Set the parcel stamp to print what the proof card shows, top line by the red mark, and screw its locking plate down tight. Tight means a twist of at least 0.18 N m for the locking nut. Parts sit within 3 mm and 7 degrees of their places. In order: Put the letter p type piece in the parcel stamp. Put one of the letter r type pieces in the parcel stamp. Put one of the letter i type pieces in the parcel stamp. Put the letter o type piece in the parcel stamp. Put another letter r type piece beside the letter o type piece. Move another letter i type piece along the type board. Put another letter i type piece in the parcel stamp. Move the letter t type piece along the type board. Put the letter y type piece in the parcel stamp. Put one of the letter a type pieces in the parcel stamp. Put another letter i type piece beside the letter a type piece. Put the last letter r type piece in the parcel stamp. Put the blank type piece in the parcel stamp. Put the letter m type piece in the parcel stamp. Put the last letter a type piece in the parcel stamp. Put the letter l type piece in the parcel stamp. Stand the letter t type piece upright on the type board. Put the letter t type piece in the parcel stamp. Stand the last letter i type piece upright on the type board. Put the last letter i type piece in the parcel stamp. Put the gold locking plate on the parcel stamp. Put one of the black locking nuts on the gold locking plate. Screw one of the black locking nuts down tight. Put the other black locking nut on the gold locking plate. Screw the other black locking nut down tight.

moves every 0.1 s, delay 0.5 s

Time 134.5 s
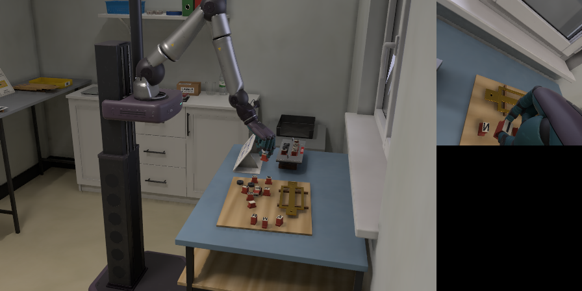C520 R550658662500600500587500451006t515533624i515563625m507545563r490542556l478541551e496525692

R529507560500489500500
R521510543500492499500
R512513525
R505511511501498499500
hold
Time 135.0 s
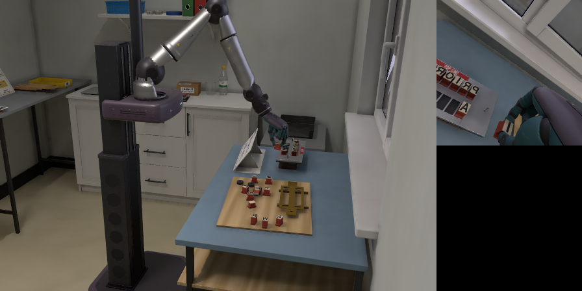C520 R566658694500600500595500468006t515533624i515563625m507545563r490542556l478541551e497531716

Rt500511497i502487496r500501500
hold
hold
hold
hold
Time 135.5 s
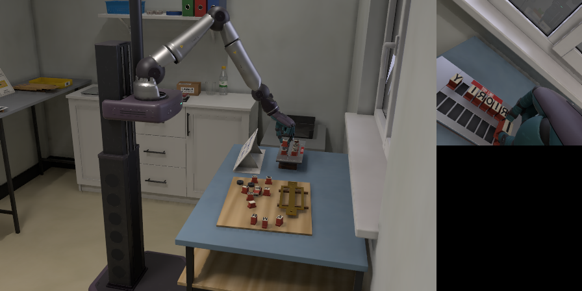C520 R574662709500600500597500477006t515533624i515563625m507545563r490542556l478541551e499537723

R499499497
hold
hold
hold
hold
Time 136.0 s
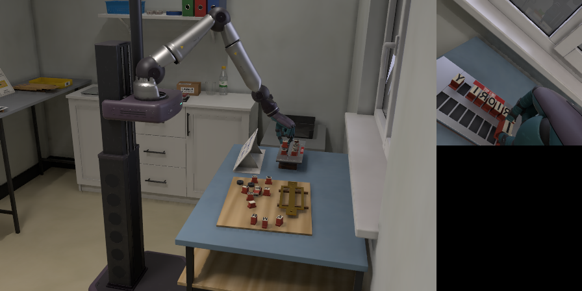C520 R574663709500600500597500477006t514533624i515563625m507545563r490543556l478541551e500537722

R498507500500500499500
R497513500
R497517499500501499500
R498514499
R498511500500500499500
R499509500
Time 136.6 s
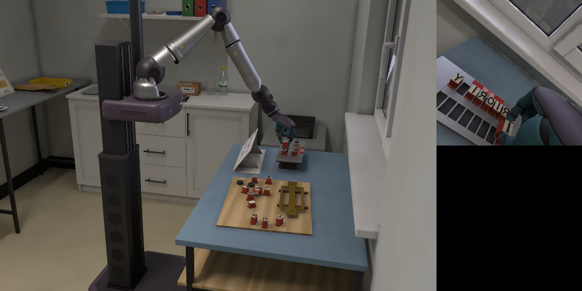C520 R574663709501600500597499477006t514533624i515563625m507545563r490543556l478541551e500537721

R499508499
R499507499
R498505499
hold
hold
